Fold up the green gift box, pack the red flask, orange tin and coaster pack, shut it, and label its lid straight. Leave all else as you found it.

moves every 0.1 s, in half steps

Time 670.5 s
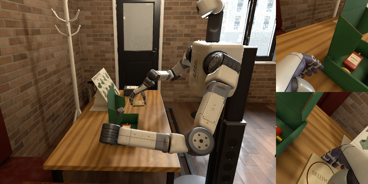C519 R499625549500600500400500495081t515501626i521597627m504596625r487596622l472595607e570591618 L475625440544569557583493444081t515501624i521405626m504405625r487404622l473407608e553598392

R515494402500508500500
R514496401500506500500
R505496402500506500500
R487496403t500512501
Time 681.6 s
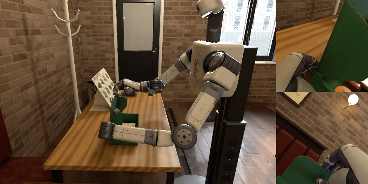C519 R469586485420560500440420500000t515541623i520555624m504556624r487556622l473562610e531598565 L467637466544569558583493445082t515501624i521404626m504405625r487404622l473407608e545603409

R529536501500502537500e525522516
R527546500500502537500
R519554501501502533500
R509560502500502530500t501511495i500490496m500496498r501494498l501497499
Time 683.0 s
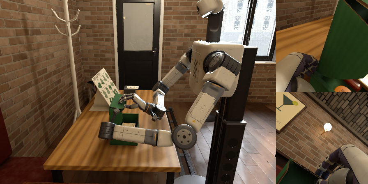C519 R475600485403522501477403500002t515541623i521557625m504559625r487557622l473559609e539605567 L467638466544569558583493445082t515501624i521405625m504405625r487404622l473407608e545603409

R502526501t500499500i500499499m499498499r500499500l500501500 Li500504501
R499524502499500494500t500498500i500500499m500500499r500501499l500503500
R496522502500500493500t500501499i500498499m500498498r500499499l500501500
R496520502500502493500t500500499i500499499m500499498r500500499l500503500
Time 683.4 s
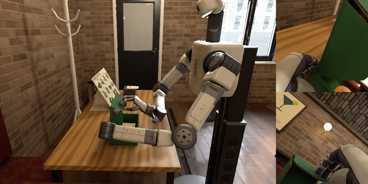C519 R476603485403523500477403500010t515536624i521561625m504563625r487560623l473561609e539605567 L467638466544569558583493445081t515501624i521405625m504405625r487404622l473407608e545603409

R494520501500502493500t500499499i499500499m500499499r501500499l500503500 Li500503501
Rm500498499
Rt500501499
R496510502i500497499m500495498
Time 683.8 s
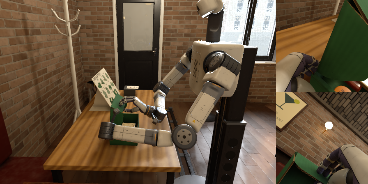C519 R475605485403525501475403500015t515534623i520563625m503565625r488561622l473564609e540605567 L467638466544569558583493445081t515501624i521405626m504405625r487404622l473407608e545603409

R498506503499500494500t500497500i500501499m500498498r500504499l500504500
R503492502499502484500t500495500i501503499r500505499
R510476503499502474500t501491501i501507500m501501499r500509499l500506500
R514464501498502469500i501507501m501502500r500506500 Li500503500
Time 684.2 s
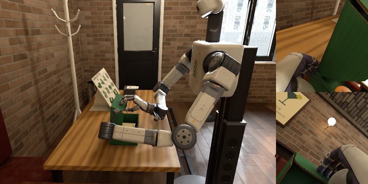C519 R477603485406533501467406500022t515529623i521566624m503567624r488567621l473568609e540606568 L466638466544569558583493445081t515501624i521405626m504405625r487404622l473407608e545603409

R514458501499500467500t500493501i501509501m501505500r500506500l500506501e493494502
R511450498501500466500i500505501m500504500e486490495 Li500502500
R506444499501500466500t500495500i500504500m500506500r500504500l500506500e482490484
R495438494499500464500i500501500e477486468 L500500500
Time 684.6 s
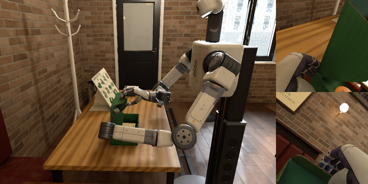C519 R480594485417555501445417500036t515522624i521574625m504573625r488573621l473575609e538604567 L467638466544569558583493445081t515501624i521407626m504405625r487404622l473407608e545603409

R484434488499502464500t500495500i500503500m500505501r500505500l500505500e468478456 Li500500499
R475438487500500463500t500496500
R471448486500500463500t500494500i500505500m500504500r500505500l500505500 Li500499500
R467456488499500464500t500496500
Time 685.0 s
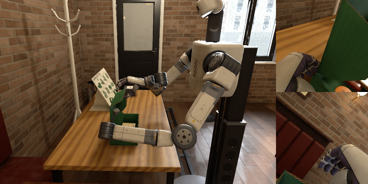C519 R476582483435576501424435500046t515517624i521577625m504578625r487578621l473580609e531599557 L467638466544569558583493445081t515501624i521406625m504405625r487404622l473407608e545603409

R467466488499500467500t500495500i500505500m500504500r500505500l500505500 Li500499500
R463480490500500470500t500496500m500503500e471468461
R461492489500500470500t500495500i500505500m500505500r500505500l500504500e467462473
R458502489500500470500t500496500m500504500r500504500e466456485
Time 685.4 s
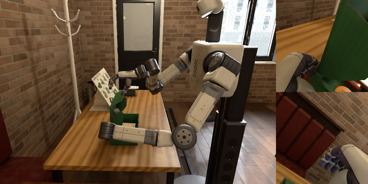C519 R469578480454589501411454500056t515511624i521583625m504582625r487583621l473586609e525592548 L467638466544569558583493445081t515501624i521405625m504405625r487404622l473407608e545603409

R457508491499500472500t500495500i500505500m500505500r500505500l500503500e466452492
R460524490498500469500l500501500e468452499
R466534489499500467500l500502500e473456500
R478526493499500477500e483470500
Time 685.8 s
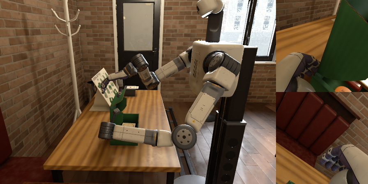C519 R461582478476597501403476501065t515507624i521587625m504587625r487588621l473588609e518582547 L467638466544569558583493445081t515501624i521405625m504405625r487404622l473407608e545603409

hold
hold
hold
R500500500
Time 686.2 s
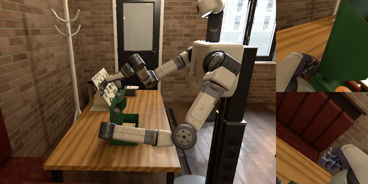C519 R461583478480598500402480501066t515506624i521587625m504587625r487588621l473590609e517581547 L467638466544569558583493445081t515501624i521405625m504405625r487404622l473407608e545603409

R500504500i500499500
R506518499500500493500e497496508
R513532500500500487500t500501500r500497500l500497500e494492511
R517538500500500487500t500506500i500497500m500498500e500502510
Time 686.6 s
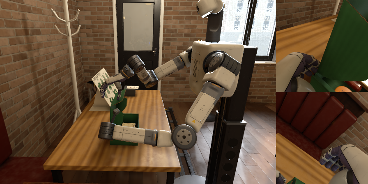C519 R462587477484599500401484501065t515506624i521587625m504587625r487587621l473589609e517580549 L467638466544569558583493445081t515501624i521405625m504405625r487404622l473407608e545603409

R522538501500500490500t501513500i500494500m500497500r500495500l499496500e508516506
R527538500500500490500t501523498i499488500m500493500e512522504
R527536500500500490500t501524496i499487499m500492499r500495500l500496500
R527534500500500490500t502522495i500486498m500490499
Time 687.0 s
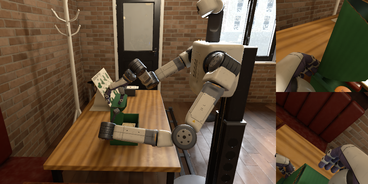C519 R468594477491600500400491500036t515527623i520575625m504581625r487582621l472584609e519584550 L467638466544569558583493445081t515501624i521405625m504405625r487404622l473407608e545603409

R527532500500500490500t500487501i501503500m500497500r500496500l500496500
R533536499501500496500t499479503
R533538499501500506500t499476503i500507501
R534536501502502514500t499485501i500502500
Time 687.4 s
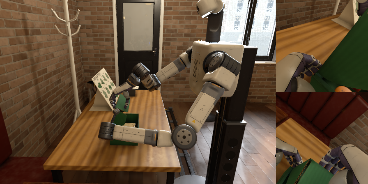C519 R474601477494600500400494501048t515514624i521578625m504578625r487578621l472580609e522588551 L467638466544569558583493445081t515501624i521405625m504405625r487404622l473407608e545603409

R534534501500502520500t500491500
R534538501501500523500t500498500r500497500l500497500
R533540499501500523500t501511500i500497500m500499500r500501500l500501500
R530542500501500523500t501514500i500496500m500498500r500495500l500495500
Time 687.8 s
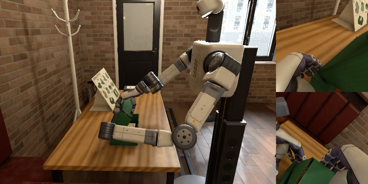C519 R481608477479598500402479501054t515508624i521578625m504578625r488577621l473579609e527595555 L467638466544569558583493445081t515501624i521405625m504405625r487404622l473407608e545603409

R527542500500500520500e520520520
R526546499501498516500m500497500r500498500
R518546499500500513500t500508499m500498500
R510532500501500508500l500499500
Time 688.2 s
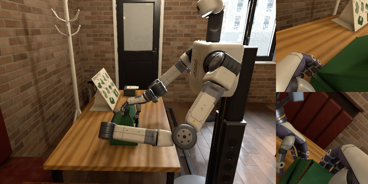C519 R486615477466594500406466501048t515514625i521577625m504577625r487575621l473575609e531599558 L467637466544569558583493445081t515501624i521405625m504405625r487404622l473407608e545603409

R500516500
Rt500505500i500498500m500499500
Rt500504500i500499500
R497506500t500503500m500500501
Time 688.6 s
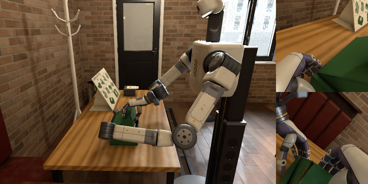C519 R487617477465594500406465501048t515514625i521576625m504577625r487575621l473574609e532599558 L467638466544569558583493445081t515501624i521405625m504405625r487404622l473407608e545603409

R506514499501502506500t500502499i499500500
R513524500500502513500t500502500i499500500
R514532498500502513500t500501500i500499500m500499499
R510534500500502510500t501500500i501501500m500501499r500502500l500502500
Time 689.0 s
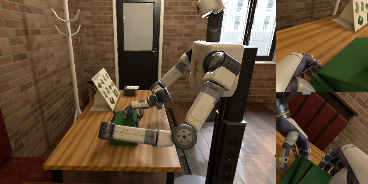C519 R489620477459591501409458501052t514511624i521577625m504578625r487576621l473574609e534602559 L467638466544569558583493445081t515501624i521405625m504405625r487404622l473407608e545603409

R508534499500500507500t501500500i501502500
R508534499499500504500r500502500l500502500e508508506
R504522501
Rt500502500
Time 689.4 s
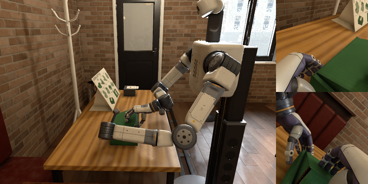C519 R491626477455589501411455502055t515509624i521579625m504580625r487578621l473576609e536603559 L467638466544569558583493445081t515501624i521405625m504405625r487404622l473407608e545603409

Rt500502500
Rt500503500
R499504502501500498500t500501500i500502500m500501500r500503500l500503500
R501506506500500493500m500502500
R507506510500500487500t500497500i499505500m500505500r500507500l500508500
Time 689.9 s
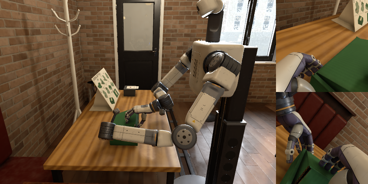C519 R491626477456590501410456502056t515510624i522581625m504582625r487580621l473579609e536603560 L467638466544569558583493445081t515501624i521405625m504405625r487404622l473407608e545603409

R509506514499500484500t500498500i499505500m500505501l500509500
R512506514500500483500t500496500i499506500m500505501r500506500l500509500
R514508511501500481500i499504500m500503501r500504500l500503500
R516508505501500478500t500496500i500505500m499504500r500505500l500504499 L496498495500502500500
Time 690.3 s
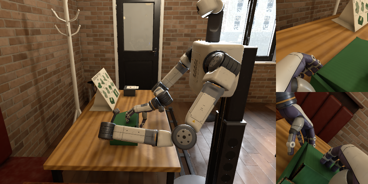C519 R494627480467594501406467501068t515507624i521589625m505591626r487587621l473589609e537604561 L467638466544569558583493445081t515501624i521405625m504405625r487404622l473407608e545603409

R519506501499500477500 L483486470
R521506498499500477500t500496500i500504500m499502499r500504500l500504499 L474470444
R523510499499502477500m500499500l500502499 L487448440
R524512498499500477500 L507430453
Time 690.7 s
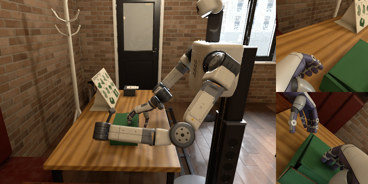C519 R499629480483599501401483502077t515503624i521594625m503596625r487591621l473592608e538605560 L463632458544569558583493444081t515501624i521405625m504405625r487404622l473407608e542599406

R521516498499500482500i500498500m500496500e504504498 L520418463
R516520499500500487500i500497500m500495500 L521418471
R507516500500500493500m500495500 L515448484
hold
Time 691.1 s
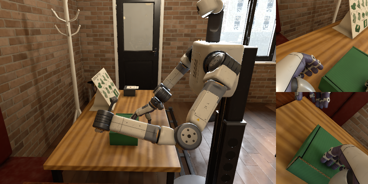C519 R503632480492600500400492502076t515502624i521592625m503594625r487592621l473590609e539606560 L467616451544569557583494444081t515501624i521405625m504405625r487404622l473407608e544596398

Rm501496501 L500500500
Rm501495501
Rm501495501
Rm501495501
R500498503m501494500 L500500500500502500500t500499500i500501500m500501500r500501500l499498499
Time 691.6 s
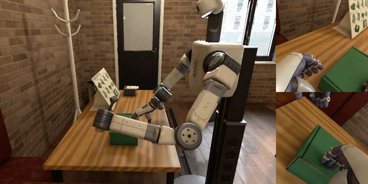C519 R503632480492600501400492502076t515502624i521592625m504593625r487592621l473590609e539606560 L467616451544569557583493444081t515501624i521405625m504405625r487404622l473407608e544596398

R505466514 L500498503497512508500
R506432529m500496500 L501494506491522516500t500498500i500502500r500503500l499499500
R500432554500502507500m499502500 L502490507487526520500t500493501i500504501m500502500
R493458580499502514500m499503500e497484575 L502490507486528519500t500496500m500504500r500503500l499499500
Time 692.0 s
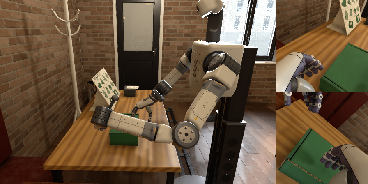C519 R503622486491600500400491502073t515502624i521592625m504588625r487592621l473590609e538605563 L467615452544576548575497434077t515499624i521407625m504406625r488407622l473407608e542595399

R487480598502502521500m500503500e509482602 L504492508486528519500t500494500i500504500m500502500r500502500
R484490603502502524500m500502500e521480610 L501490508489528519500t500499500m500504500r500503500l500502501
R483496604502502524500e533476614 L502492507489528519500t500494500i500502500m500502500
R481496603502502524500e541472613 L504492505487528520500t500499500i500502500m500504500r500503500l500503501
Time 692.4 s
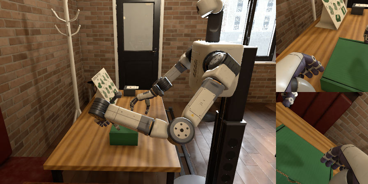C519 R499619507475597501403475503074t515502624i521592625m504591625r487592621l473591609e542600586 L468614453541585531560500420068t515494624i521411625m504410625r488410621l472408608e538592400

R481496603502502524500e548466610 L505492506487528520500t500496500i500503500m500501500
R484496603501502526500e555458608 L505490506487528520500t501500500m500503500r500503500l500503501
R487494602501502526500e560450604 L504492508489528519500t500495500m500501500
R491494603502502524500e566446596 L504492508489528519500t500499500i500502500m500504500r500503500l500503500
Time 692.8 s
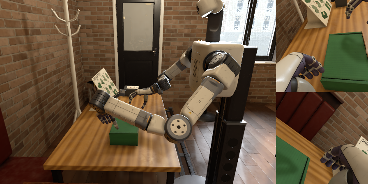C519 R495617529458591503410458504075t515502624i521592625m504591625r487592621l473591609e553592609 L468613453533593515543500410062t515491624i521414625m504413625r488413621l473411609e535589400

R504490602502502521500e571438590 L505494506487526518500t500495500i500503500m500501500
R518482600500500520500e576426586 L505492506486526519500t500499500i500503500m500504500r500503500l500502500
R525478601501500518500 L505492506487528520500t500495500i500503500m500501500l500501500
R526480599501502518500 L506492505489528519500t500499500m500504500r500504500l500503500
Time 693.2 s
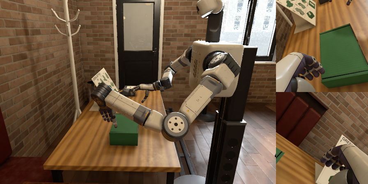C519 R497614550445583504417445504075t515502624i521592625m504591625r487592621l473591609e568576627 L469611454521598501524496403056t515487624i521417625m504416625r488416621l473414609e533587400

R525480601501502518500 L506492505489528519500t500495500i500503500m500501500
R525480601501502518500 L506494505489528519500t499500500m500504500r500503500l500503500
R525480598501502518500 L505494506489528519500t500495500i500503500m500501500r500502500
R525480601501502518500 L504494505489526519500t500501500i500501500m500503500
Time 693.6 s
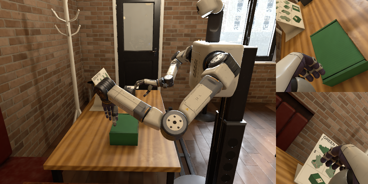C519 R502609571434575505425434505075t515502624i521592625m504591625r487592621l473591609e584556637 L470610455506599490505489401050t515484624i521420625m504419625r488419622l473418609e532585400

R525480601501502518500 L503496502492516511500
R524482592501502516500
R514488558500500510500
R503496522 Lt500501500
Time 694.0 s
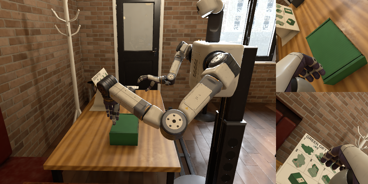C519 R506605589426567506433426505075t515502624i521592625m504591625r487592621l473591609e592538639 L470609455500599486498486401049t515485624i521421625m504421625r488420622l473418609e532585400

hold
hold
hold
Rt500499500i500502501m500495499r500499500
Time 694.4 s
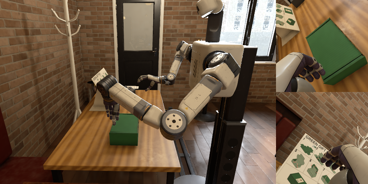C519 R506605589426567506433426505075t515502624i521592625m504591625r487592621l473591609e592538639 L470609455500599486498486401050t515486624i521421625m504421625r488420622l473418609e532585400

Rt500494500i498507500m500477491r500484497l500497501
Rt500489499i496511499m501457470r501457480l503468498
Rt500488499i495510499m502460456r502453460l506449478
Ri497507499m502478464r502468450l505456455
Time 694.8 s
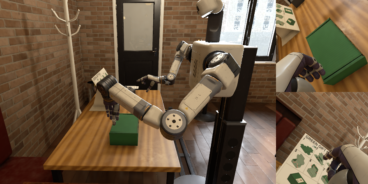C519 R506605589426567506433426505070t515490624i516605624m505546588r489545591l478546598e592538639 L470609455500599486498486401050t515486624i521421625m504421625r488420622l473418609e532585400

Rt500496499m501494482r502489466l502481457
Rm501498493
Rm500500495r501501496l500502491
Rm500500496r500500498
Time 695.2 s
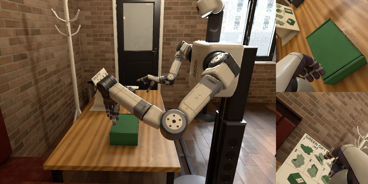C519 R506605589426567506433426505072t515488623i516606624m506543575r490540567l478538562e592538639 L470609455500599486498486401050t515486624i521421625m504421625r488420622l473418609e532585400

Rr500500499l500501497
Rl501500498 B500495500
B500485500
B500474500
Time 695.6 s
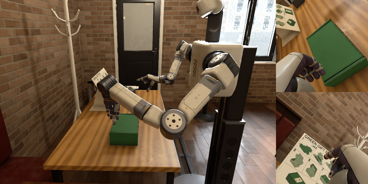C519 R506605592426567506433426504072t515488623i516606624m506543574r490540566l479539560e592538642 L470610458500599486498486401050t515486624i521421625m504421625r488420622l473418609e532585402

B500465500
B500455500
B500447500
B500441500
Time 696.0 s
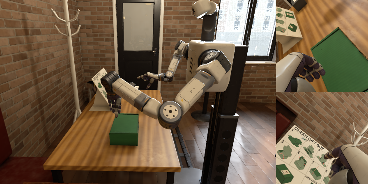C519 R506605613426567506433426505072t515488623i516606624m506543574r490540566l479539560e592538660 L470609479500599486498486401050t515486624i521421625m504421625r488420622l473418609e532585421

B500437499
B500434499
B500432500
B500432500
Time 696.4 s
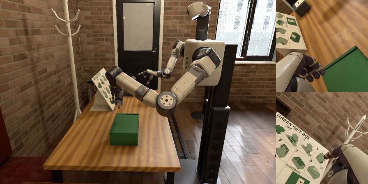C519 R507605642426567506433426505072t515488623i516606624m506543574r490540566l479539560e592538688 L470609508500599486498486401050t515486624i521421625m504421625r488420622l473418609e532585449

B500434500
B500438500
B500443500
B500450500
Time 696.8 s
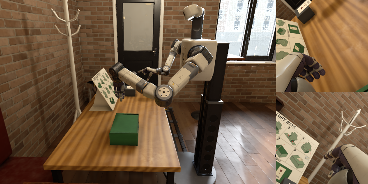C519 R507605669426567506433426505072t515488623i516606624m506543574r490540566l479539560e593538715 L471609535500599486498486401050t515486624i521421625m504421625r488420622l473418609e532585476

B500458500
B500467500
B500477500
R501498496 B500487500
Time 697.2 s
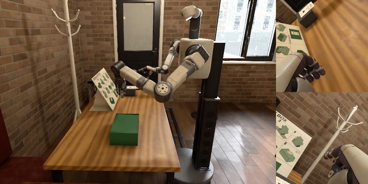C519 R507605682426567505433426505072t515488623i516606624m506543574r490540566l479539560e593538731 L471609548500599485498485401050t515486624i521421625m504421625r488420622l473418609e533585491

hold
hold
hold
hold
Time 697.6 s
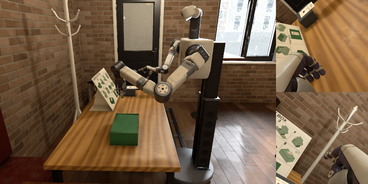C519 R507605681426567506433426505072t515488623i516606624m506543574r490540566l479539560e593538731 L471609547500599486498486401050t515486624i521421625m504421625r488420622l473418609e533585492

hold
hold
hold
hold
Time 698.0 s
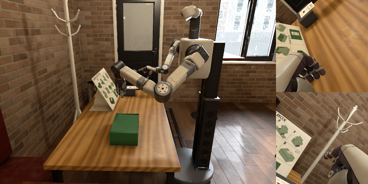C519 R508605682426567506433426505072t515488623i516606624m506543574r490540566l479539560e593538732 L471609548500599486498486401050t515486624i521421625m504421625r488420622l473418609e533585492

hold
hold
hold
hold
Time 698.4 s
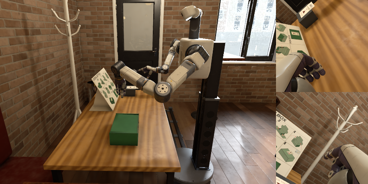C519 R507605682426567506433426505072t515488623i516606624m506543574r490540566l479539560e593538732 L471609548500599486498486401050t515486624i521421625m504421625r488420622l473418609e533585492

hold
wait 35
R501506498500500503500t500503501i499498501
R501512496t500505502i499495502
R501516496499498504500
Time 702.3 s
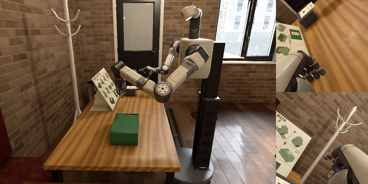C519 R508606682425566506434425505069t515490624i515604624m506543574r490540566l479539560e592539732 L471609548500599486498486401050t515486624i521421625m504421625r488420622l473418609e533585492

R501516496501498506500t500506501i500496501
R502516494501498506500t500503501i500498501
R502514494501500506500t500507502i500494502m500500498r500501498l500501498
R501514496499500504500t500502500i500496500m500501500r500501500l500501500
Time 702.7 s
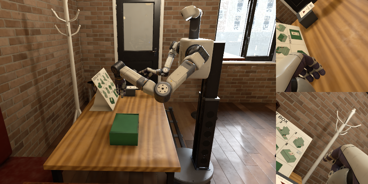C519 R508609680423563505437422504060t515496625i515599626m506544574r490540566l479539559e591544731 L471609548500599486498486401050t515486624i521421625m504421625r488420622l473418609e533585492

R501516496499500504500i500499499m500500501r500500501
R501516496501498506500i500500499m500500501r500500501l500500501
R502516494501498506500t500505499i500497500
R502514497499498504500t500507499i500495500
